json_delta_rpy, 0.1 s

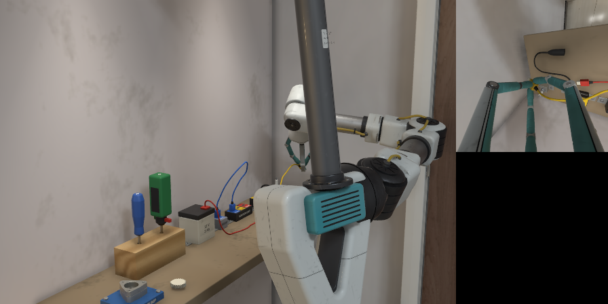R 636 -601 133, 38 -44 -81, 37 88 -31, 7, tips 0 -4 195, 12 2 198, -13 3 198. Base. Camera -611 755 590, 75 -62 -22, -64 -77 -2

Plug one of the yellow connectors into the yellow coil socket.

{"arm": {"position": {"x": 3.8, "y": 8.3, "z": 0.4}, "rotation": {"roll": 3.2, "pitch": -1.6, "yaw": -2.0}, "grip": 0.15}}
